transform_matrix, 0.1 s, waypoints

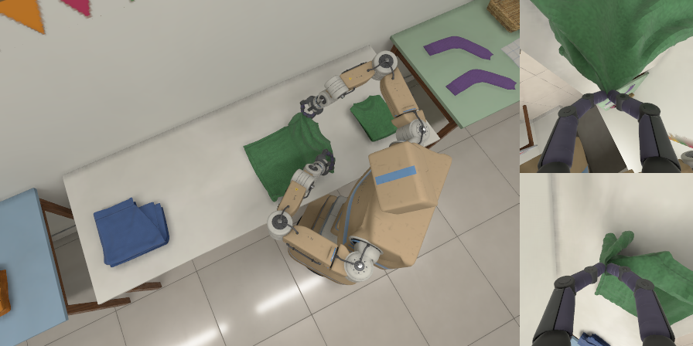R 478 -316 186, 39 -5 -92, -86 32 -38, 0, tips 0 -9 145, 0 7 145. L 261 -158 187, -21 -75 -63, 69 -57 45, 0, tips 0 10 144, 0 -6 144. Base. Camera 275 454 1512, 17 -28 -94, -88 -47 -2
right matrix: -0.315 -0.864 0.392 0.478 -0.945 0.324 -0.046 -0.316 -0.087 -0.385 -0.919 0.186; gripper: 0.000; thumb: 0.000 -0.009 0.145; index: 0.000 0.007 0.145
left matrix: 0.697 0.687 -0.205 0.261 0.340 -0.569 -0.748 -0.158 -0.631 0.452 -0.631 0.187; gripper: 0.000; thumb: 0.000 0.010 0.144; index: 0.000 -0.006 0.144
base: 0.000 0.000 0.000

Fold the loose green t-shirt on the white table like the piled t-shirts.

right matrix: -0.333 -0.869 0.366 0.470 -0.941 0.332 -0.068 -0.326 -0.063 -0.367 -0.928 0.175; thumb: 0.000 0.000 0.141; index: 0.000 -0.006 0.139
left matrix: 0.695 0.686 -0.215 0.254 0.327 -0.568 -0.755 -0.168 -0.640 0.455 -0.619 0.176; thumb: 0.000 -0.009 0.134; index: 0.000 0.021 0.127
base: 0.001 0.001 0.000
